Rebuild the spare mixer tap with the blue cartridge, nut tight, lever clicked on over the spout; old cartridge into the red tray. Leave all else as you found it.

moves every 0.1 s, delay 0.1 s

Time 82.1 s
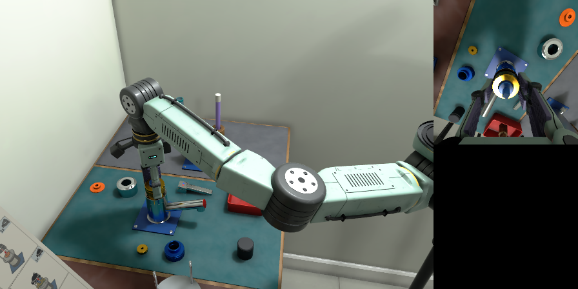C537 R461661418500600500478500597047e532620366

R500500500500535500500
hold
hold
hold
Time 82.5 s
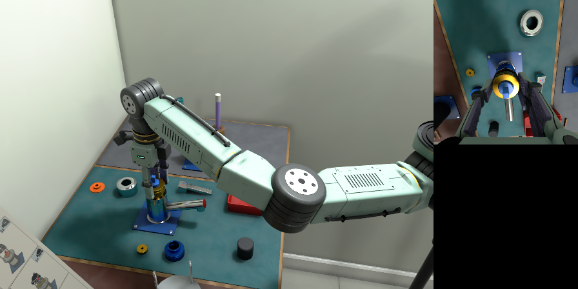C537 R461661418500600500529500596047e532620366

R500500500500500500509
R500500500500496500500
R500500500501478500500
R500500500501458500500e499499500
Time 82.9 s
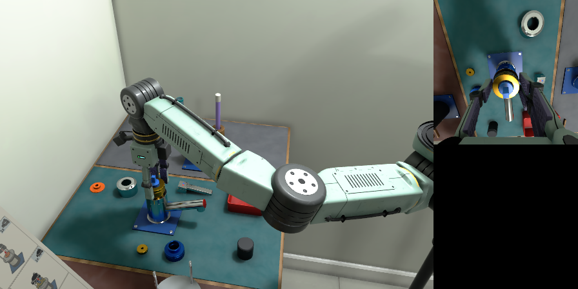C537 R461661418500600500525500597055e532620366

R500500500500447499500
R500500500500446499500e501495501
R500501500500446500500
R500500500500446500500
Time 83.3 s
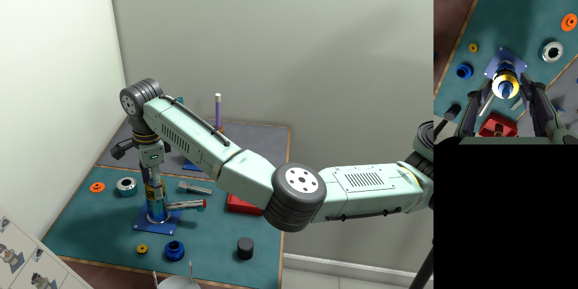C537 R461661418500600501452499588056e532620366

R500500500500447500500e500497500
R500500500500445499500
R500500500500445500500e501495500
R500500500500446500500
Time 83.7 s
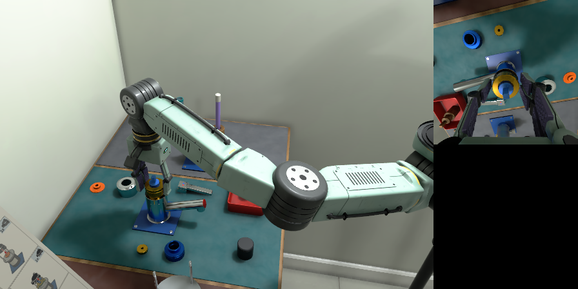C537 R461661418500600500408500538056e533618366

R500500500500445500500e501495500
R500500500501446499500
R500500500500445500500e501495500
R500500500500447500500
